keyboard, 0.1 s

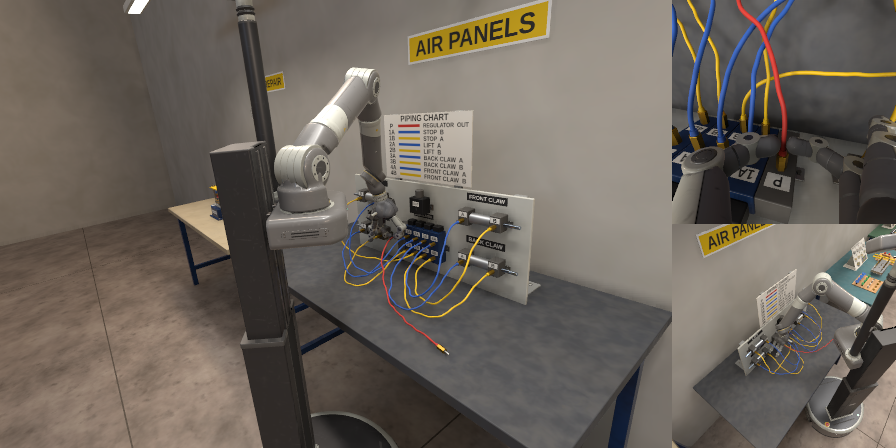R 190 555 1429, 25 97 -3, -61 18 77, 7, tips 0 -17 157, 30 113 167, 0 13 159, -30 116 164. Base. Camera 701, -3 31 95, 100 10 0

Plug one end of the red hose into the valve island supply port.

> r9 s3 z22 ring 0 1 -2
